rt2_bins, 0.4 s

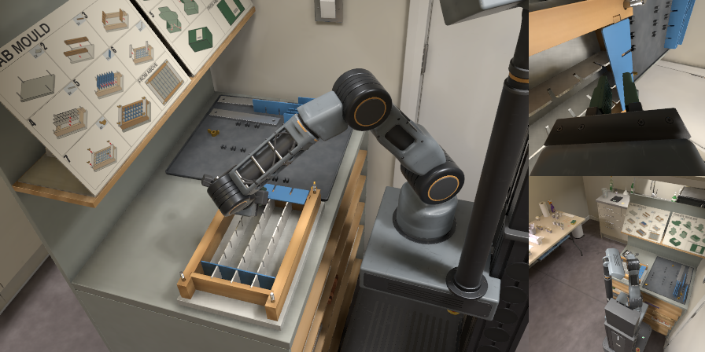R 454 146 104, 3 -72 -69, 3 -69 72, 21. Base. Camera 18 934 968, 34 -66 -67, -92 -37 -10

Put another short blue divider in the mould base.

0 128 111 111 128 128 128 198 128 128 128
